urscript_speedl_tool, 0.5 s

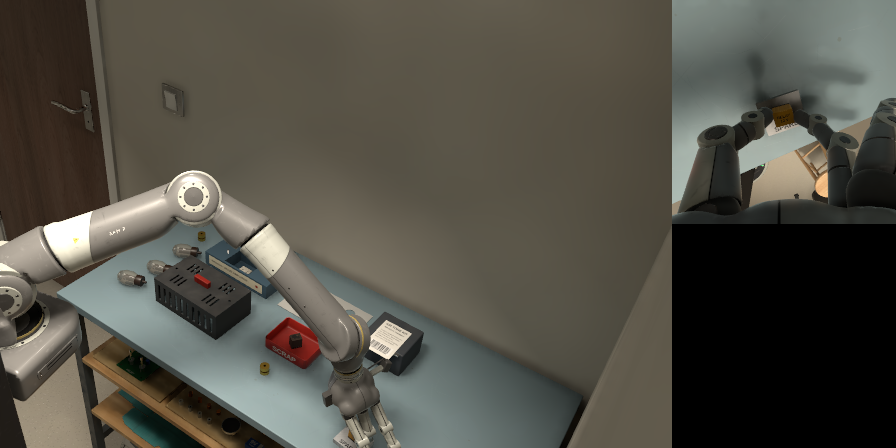R 160 1224 950, 20 98 0, 50 -10 -86, 26, tips 0 -26 176, 30 122 159, 0 23 179, -30 124 157. Base. Camera 1272, 5 58 81, 100 -9 0

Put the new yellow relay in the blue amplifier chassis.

speedl(in_tool([0.002, 0.001, -0.011, 0.00, 0.00, 0.00]), a=5)
rq_move(241)
set_thumb([0.000, 0.035, -0.013])
set_index([0.000, -0.026, 0.022])
set_middle([0.000, -0.047, -0.024])
set_ring([0.000, -0.026, 0.020])
set_base([0.000, 0.000, 0.000])
